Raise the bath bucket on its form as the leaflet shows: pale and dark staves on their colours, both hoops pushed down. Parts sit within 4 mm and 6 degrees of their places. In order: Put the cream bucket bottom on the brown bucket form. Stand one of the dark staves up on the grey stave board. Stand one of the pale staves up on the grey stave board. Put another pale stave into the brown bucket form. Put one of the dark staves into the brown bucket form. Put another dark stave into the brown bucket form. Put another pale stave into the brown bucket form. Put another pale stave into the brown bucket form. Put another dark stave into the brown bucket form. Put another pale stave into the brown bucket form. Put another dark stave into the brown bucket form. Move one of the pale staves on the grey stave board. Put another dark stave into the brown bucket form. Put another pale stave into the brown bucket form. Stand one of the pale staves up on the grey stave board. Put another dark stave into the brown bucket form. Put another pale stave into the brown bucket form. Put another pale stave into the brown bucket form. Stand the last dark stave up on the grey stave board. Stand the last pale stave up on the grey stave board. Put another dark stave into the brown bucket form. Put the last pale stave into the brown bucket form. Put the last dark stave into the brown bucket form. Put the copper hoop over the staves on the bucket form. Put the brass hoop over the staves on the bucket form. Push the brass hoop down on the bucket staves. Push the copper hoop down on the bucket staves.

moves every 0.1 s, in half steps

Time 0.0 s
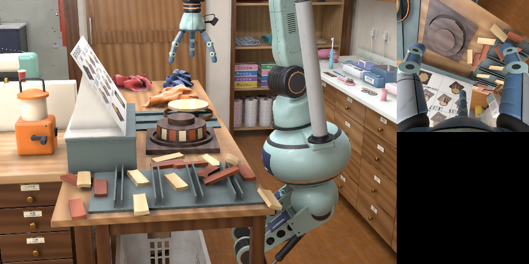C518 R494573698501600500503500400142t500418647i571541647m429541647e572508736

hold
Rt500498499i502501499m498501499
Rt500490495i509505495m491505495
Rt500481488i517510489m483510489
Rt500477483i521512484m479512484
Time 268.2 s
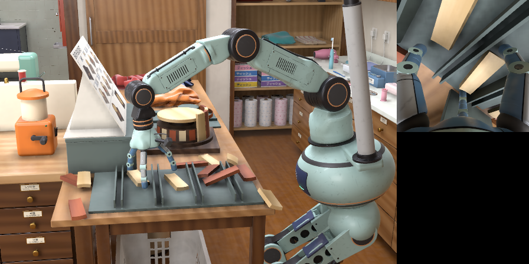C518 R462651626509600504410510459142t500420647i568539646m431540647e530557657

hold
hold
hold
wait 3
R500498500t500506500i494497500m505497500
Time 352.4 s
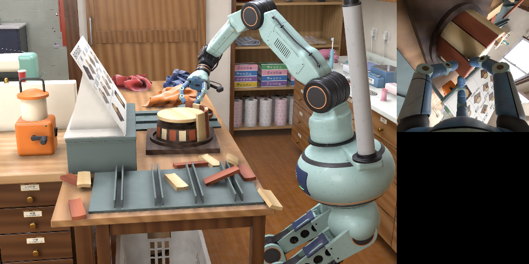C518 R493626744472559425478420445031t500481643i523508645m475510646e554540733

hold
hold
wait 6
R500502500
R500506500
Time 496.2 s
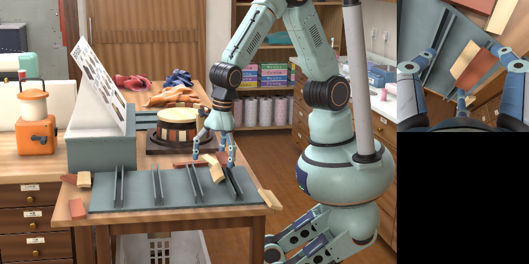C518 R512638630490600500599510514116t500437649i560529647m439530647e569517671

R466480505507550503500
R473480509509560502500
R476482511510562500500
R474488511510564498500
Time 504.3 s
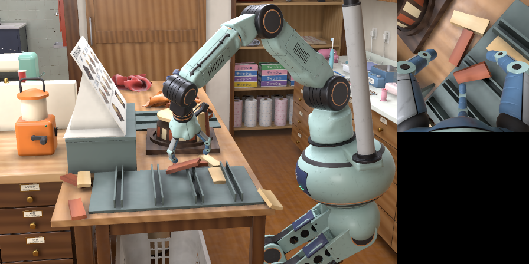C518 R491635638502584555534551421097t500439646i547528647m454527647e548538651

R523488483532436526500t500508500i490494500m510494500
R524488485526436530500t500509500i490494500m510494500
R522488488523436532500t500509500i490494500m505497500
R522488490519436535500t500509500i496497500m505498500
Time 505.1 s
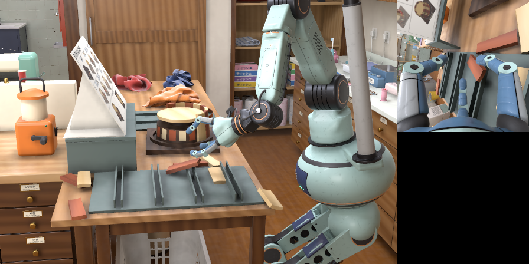C518 R499629633416543532541590486054t500460646i528516645m471517645e567525651

R507502497501474516500t500509499i491495498m510494498
R502506498502488508500t500517496i483491494m517490494
R500506498t500500501i504503501m497502501
hold
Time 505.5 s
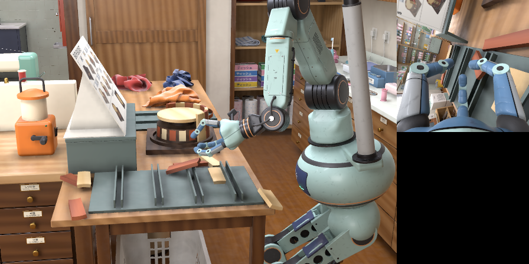C518 R499630632411539525537592490039t500470645i522513644m478513645e566526650

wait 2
Ri502501500
Rm499501500
hold
R500502500
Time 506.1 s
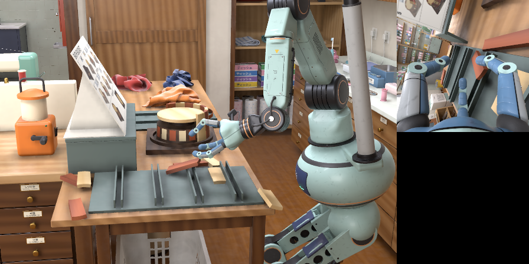C518 R499630632411539525537592490056t500464647i531518646m469518647e566526650

R500512500504498499500
R500522498508494500500
R500528498510494500500
R500528498508496498500
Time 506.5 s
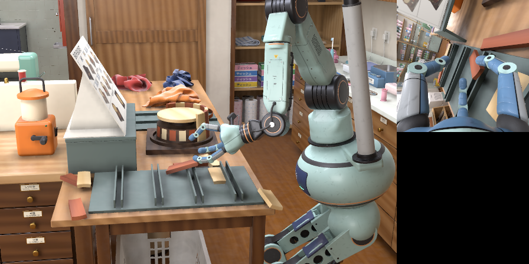C518 R499634632410537524537593495056t500464647i531518646m469518647e564529646

R500520500504498499500
R500510502
R502504500
R502502500
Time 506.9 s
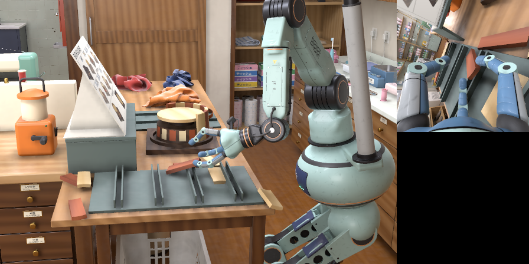C518 R499636632410537524538593497056t500464647i531518646m469518647e562531645

hold
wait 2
R500502500
R500506500
R500510500
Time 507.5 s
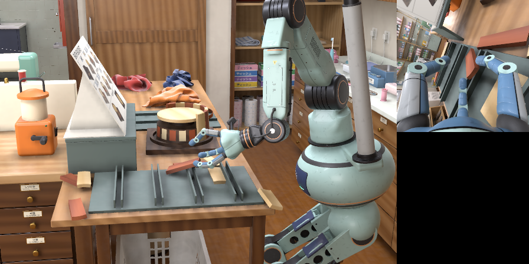C518 R499637632410537524538593497056t500464647i531518646m469518647e562531644

R502512500
R502512500
R502510502
R500506502
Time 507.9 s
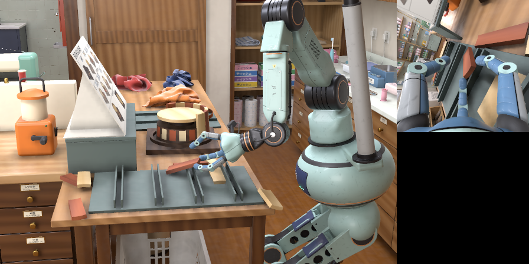C518 R500639632410537524538593497056t500464647i531518646m469518647e561533642

hold
hold
Rt500507500i495497500m505497500
Rt500513500i490494500m510494500
Ri490494500m510494500
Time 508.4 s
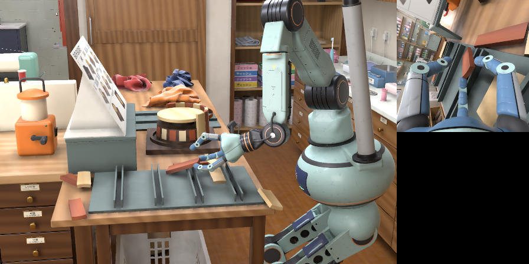C518 R499640632410537524538593497046t500471647i527516647m473516647e561533642

Ri494497500m505497500
Rt500502499i498499499m502499499
Rt500503498i494497497m507497497
Rt500507497i489495496m511494495
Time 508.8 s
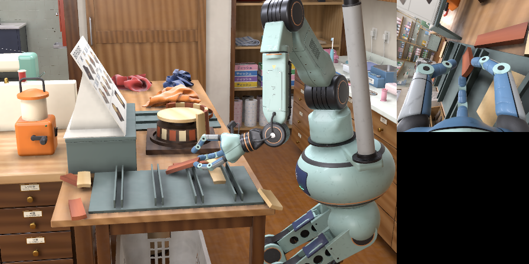C518 R499640632410537524538593497034t500479646i524512646m476512646e561533642

Rt500508497i487494495m513494495
Rt500505498i488495495
hold
hold
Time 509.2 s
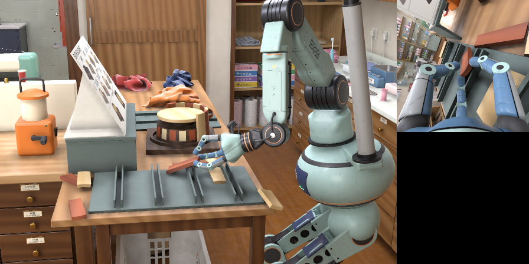C518 R499640632410537524538593497027t500485643i524509645m477509646e561533642

hold
hold
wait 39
R492486502497500486500
R483472505492500471500
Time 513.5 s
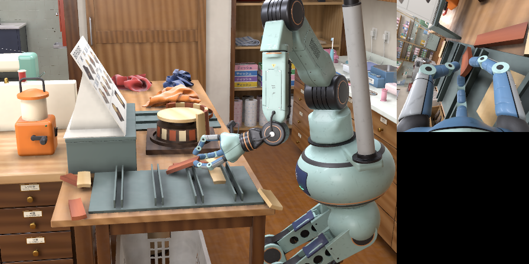C518 R499639632412541524541591497027t500485643i524509645m477509646e562531645

R474460511488500460500
R468458512486500452500
R463460511488500447500
R463464509486500448500
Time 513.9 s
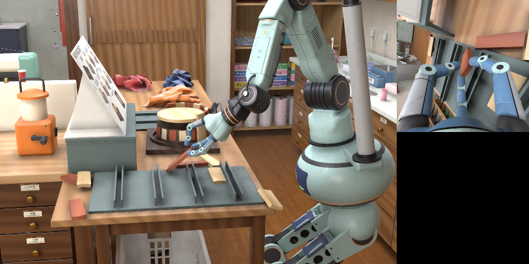C518 R493632634431570520569571489027t500485643i524509645m477509646e569519664

R465470507487498456500
R471478506489498465500
R484490503494498481500
R496496501
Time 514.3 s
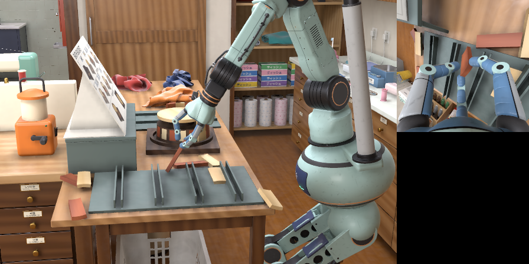C518 R488627635450586513585551484027t500485643i524509645m477509646e569517670

R502500500500500498500
hold
hold
R500500500
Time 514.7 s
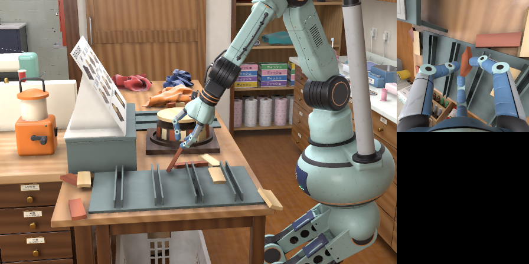C518 R488627635451586512585550484027t500485643i524509645m477509646e569517670

R500498500
R500488500
R500478502
R502468512500504498500
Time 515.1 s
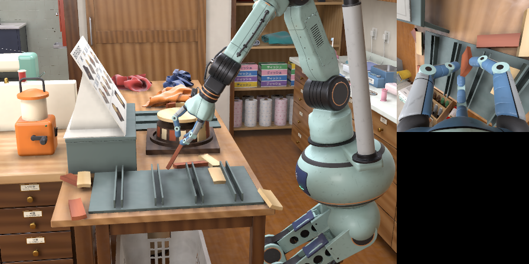C518 R488624635451586513585550484027t500485643i524509645m477509646e571516671

R505464526499512494500
R508474553496526489500
R510486584490538482500
R511490600488546480500
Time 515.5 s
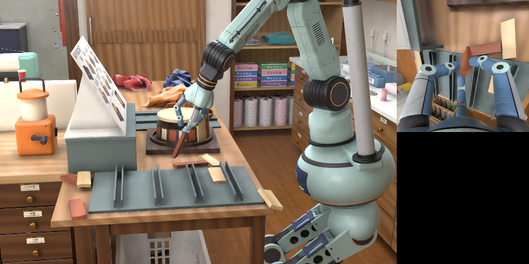C518 R490619649463592517584540463027t500485643i524509645m477509646e574514676

R512492604488548478500
R513494599486548480500
R514496601484548483500
R512494604482546483500
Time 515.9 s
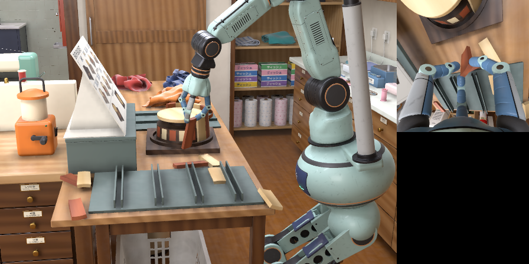C518 R494618671483597515569523431027t500485643i524509645m477509646e576513682

R512494602481546485500
R513496597481544487500
R513498587484540489500
R508502560491526494500
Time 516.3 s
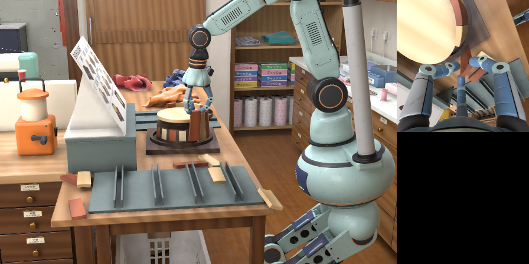C518 R497617691494600505545507411027t500485643i524509645m477509646e577513686

R500506531497512496500
R498508513500504498500
hold
R500502500
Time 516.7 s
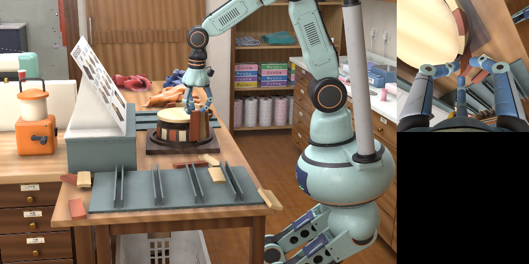C518 R496618693496600504543505410027t500485643i524509645m477509646e575513687

hold
hold
hold
R500502502
R499502504
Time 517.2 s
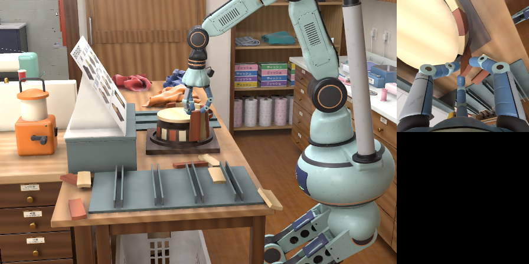C518 R496619693496600504543506410027t500485643i524509645m477509646e575513687

R496504509498500500500
R496504511498500498500
R496504511498500498500
R496504509
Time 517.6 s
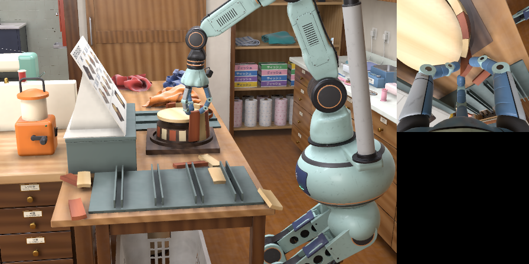C518 R495620696496600502543504410027t500485643i524509645m477509646e574514687

R497504507
R497506505
R499508504
R498508502
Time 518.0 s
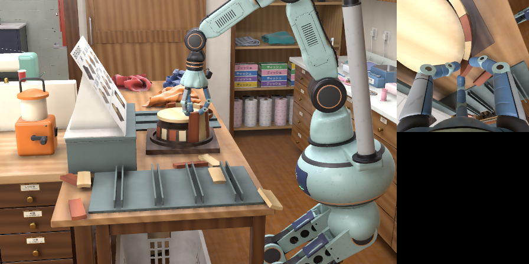C518 R495621697496600502543504410027t500485643i524509645m477509646e572514688

R500508500
R500510498
R500510498
R500508500
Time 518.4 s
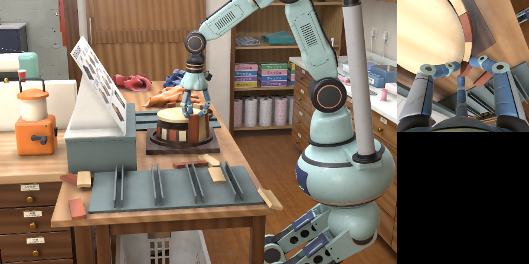C518 R495623696496600502543504410027t500485643i524509645m477509646e571515688

R502506500
R502506500
R500508500
R500508500
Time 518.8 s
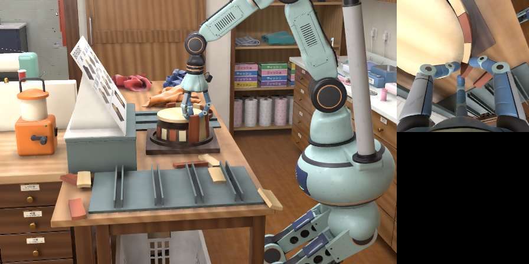C518 R495624696496600502543504410027t500485643i523508645m477508645e571515688

R500498500i489499497m512498496
hold
hold
hold
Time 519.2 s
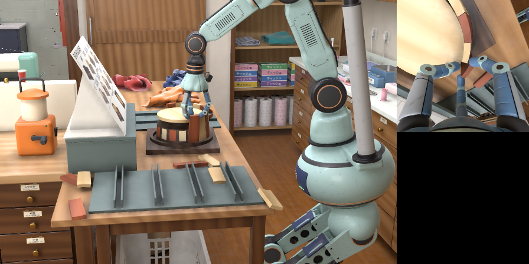C518 R495624696496600502543504410027t500485643i523508645m477508645e571515688

hold
hold
R497500505t500505497i483495493m518495492
R495500507t500507496i480493491m520492490
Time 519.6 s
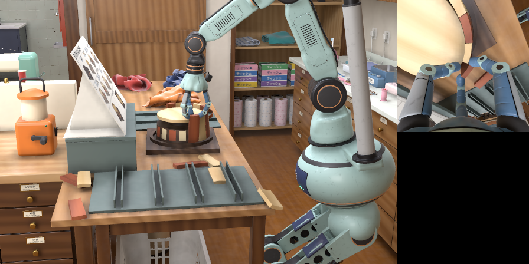C518 R495624697496600502543504410024t500488642i523508645m477507645e571515688

R495500507t500500499i487496494m514496494
R497498505t500485505i498503500m500504500
R497498505500500500500t500476506i507508501m492509502
R499500504t500480504i507508501m490510502
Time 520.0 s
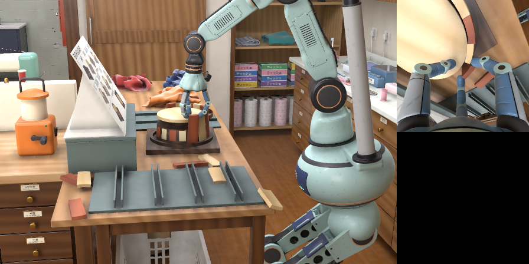C518 R494624698496600502543504410041t500472646i526513646m474511646e570515688

R500500502i507507501m492510501
Ri503503501m497506501
R500494500m500503500
R500486500m501500500
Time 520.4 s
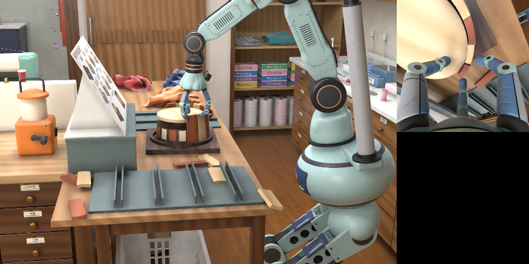C518 R494623698496600502543504410055t500465646i531518647m469518647e570515688

R502474500
R503466493t500497500i502501500m499501500
R508472476507504503500
R517486452516506507500
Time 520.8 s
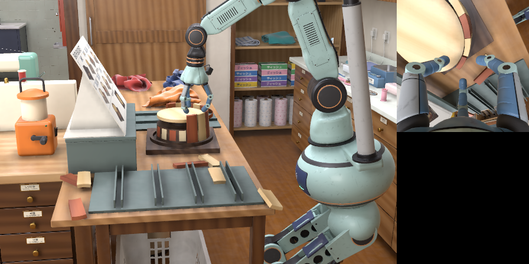C518 R495617695495600506541508409058t500463646i532519647m468519646e574513687

R529504421524510510500
R537516399531512512500
R539522386535514513500
R541524384535516513500
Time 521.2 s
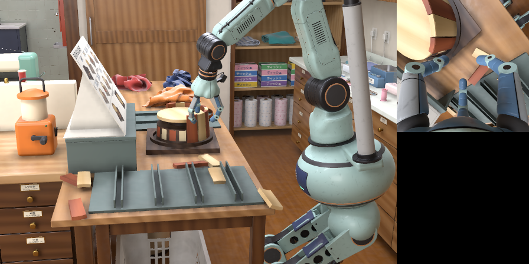C518 R503620673488594531531533411059t500462646i533519647m468519646e579512682

R539526386535516512500
R539528386536514509500
R539526384536514509500
R541526384536516509500
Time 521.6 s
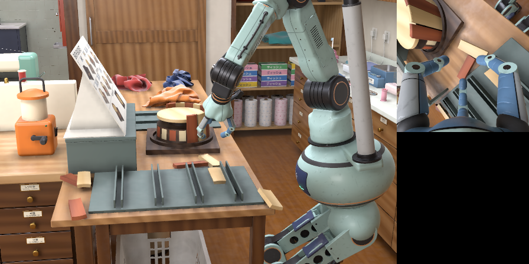C518 R512625650485581557519559422059t500462646i533519647m468519646e569518667

R541528386536516507500
R539528388536514505500
R540528392538514505500
R538528401535514503500
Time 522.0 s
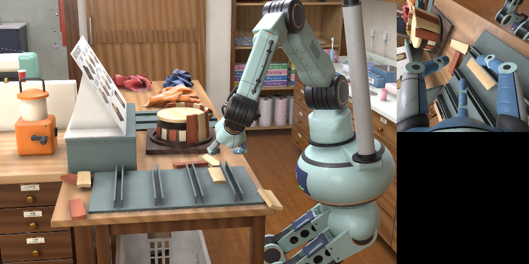C518 R520630626488561579508579440059t500462646i533519647m468519646e561534640

R527524428525512501500
R513518461512508500500
R504512487
R502508498502500500500
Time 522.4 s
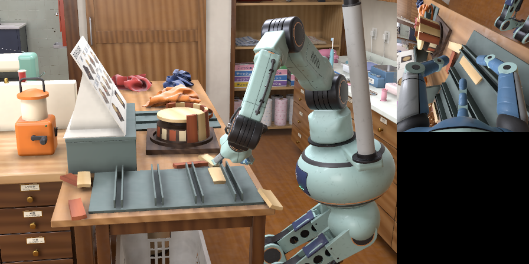C518 R523633619492553584505585447059t500462646i533519647m468519646e559546628

hold
hold
hold
R509502492492512500500t500494500i505503500m494503500
